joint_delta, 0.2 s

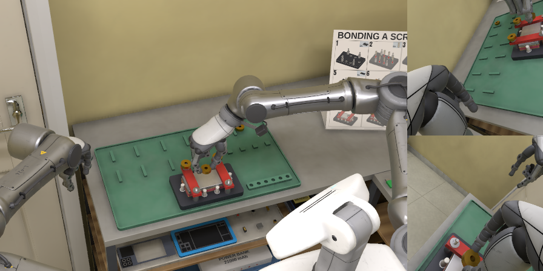R joints 93 48 -81 106 114 -48 -25, 588 16 957, 1 1 -100, -7 100 1, 10, tips 16 32 134, 17 69 135, 7 48 68, -11 47 60. L joints 104 90 -102 116 110 -40 -6, 607 337 998, 0 0 -100, -71 71 0, 26, tips 14 -21 134, 16 -81 136, 6 -46 80, -11 -43 71. Torso joints 628. Base. Camera -352 408 2049, 67 -27 -69, -33 -94 5

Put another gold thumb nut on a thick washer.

R493463517493527477441490t501520494i503482494m500500500r500499500 L501500500500500499501499t500500500i500501500m500500500r500500500 B500500500
